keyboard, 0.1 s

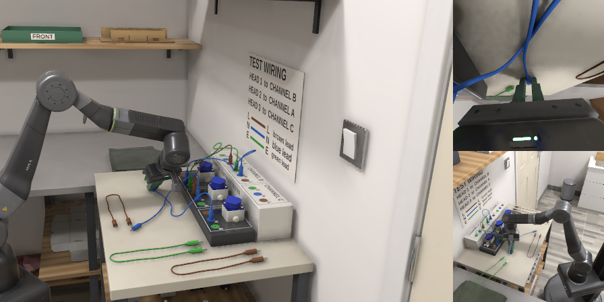R -221 618 1485, -40 75 52, -79 -1 -61, 12. Base. Camera 636, 1 31 95, 100 -4 0

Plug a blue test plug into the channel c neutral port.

> x11
